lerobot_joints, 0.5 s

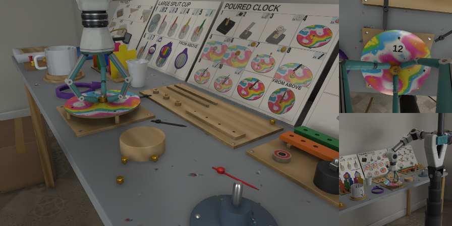R joints 93 1 -122 86 -84 59 19, 421 121 16, 0 0 -100, -46 -89 0, 28, tips 0 -21 167, 18 10 167, -17 11 167. Torso joints 418. Camera 178 -519 284, 53 75 -39, 82 -58 0
{"j1.pos": 93.4, "j2.pos": 1.5, "j3.pos": -121.6, "j4.pos": 85.7, "j5.pos": -84.4, "j6.pos": 59.1, "j7.pos": 19.4, "grip.pos": 16, "thumb_x.pos": 0.0, "thumb_y.pos": -20.7, "thumb_z.pos": 167.4, "index_x.pos": 17.7, "index_y.pos": 10.0, "index_z.pos": 167.2, "middle_x.pos": -17.5, "middle_y.pos": 10.6, "middle_z.pos": 167.3, "t1.pos": 418.1}

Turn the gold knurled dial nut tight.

{"j1.pos": 92.0, "j2.pos": 2.3, "j3.pos": -119.6, "j4.pos": 85.9, "j5.pos": -86.5, "j6.pos": 60.8, "j7.pos": -54.2, "grip.pos": 16, "thumb_x.pos": 0.0, "thumb_y.pos": -20.4, "thumb_z.pos": 167.0, "index_x.pos": 17.1, "index_y.pos": 10.3, "index_z.pos": 167.0, "middle_x.pos": -17.6, "middle_y.pos": 10.3, "middle_z.pos": 166.9, "t1.pos": 418.3}
